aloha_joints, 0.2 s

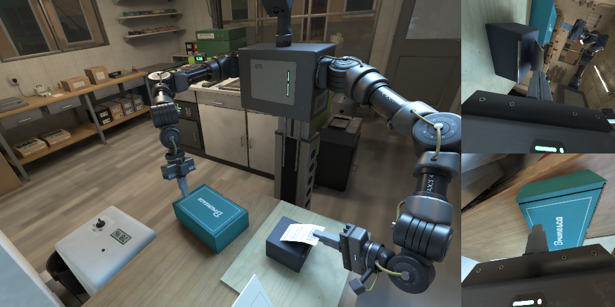R joints 89 15 -100 79 -61 1 67, 613 -51 950, 14 29 -94, -99 6 -13, 0. L joints 74 58 -113 60 -25 83 -60, 501 399 950, -7 -96 -26, -2 -26 97, 0. Torso joints 790. Base. Camera 960 545 1500, -61 -60 -52, -67 74 -8
[1.292, 1.010, -1.969, 1.055, -0.428, 1.455, -1.046, 0.00, 1.545, 0.256, -1.738, 1.372, -1.062, 0.009, 1.166, 0.00, 0.790, 0.000, 0.000, 0.000]

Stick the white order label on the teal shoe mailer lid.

[1.292, 1.063, -1.850, 1.192, -0.465, 1.345, -0.983, 0.00, 1.545, 0.256, -1.738, 1.373, -1.062, 0.008, 1.167, 0.00, 0.790, 0.000, 0.000, 0.000]
